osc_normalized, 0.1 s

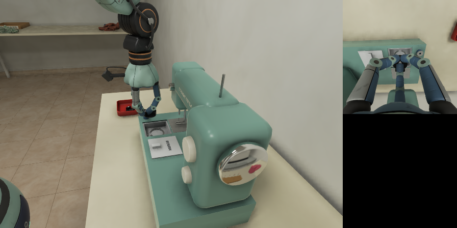R 373 168 146, 0 0 -100, 58 81 0, 6, tips 0 -9 146, 8 5 146, -12 7 146. Base. Camera 293 -342 447, 27 81 -52, 95 -30 2

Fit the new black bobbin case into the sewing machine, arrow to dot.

[-0.002, -0.001, -0.062, 0.000, 0.000, 0.000, 1.00, 0.000, 0.000, 0.000, 0.000, 0.000, 0.000, 0.000, 0.000, 0.000, 0.000, 0.000, 0.000]
